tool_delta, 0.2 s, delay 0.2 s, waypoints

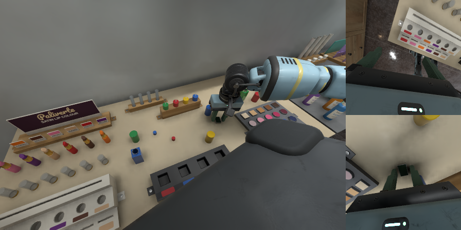R 200 455 363, -2 100 0, -100 -2 -1, 34. L -421 276 -100, 0 100 0, 85 0 53, 110. Base. Head -32 50. Camera 1254, 0 77 64, 100 0 0

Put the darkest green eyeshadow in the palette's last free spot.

R500500500500500500485 B500500500 E502500
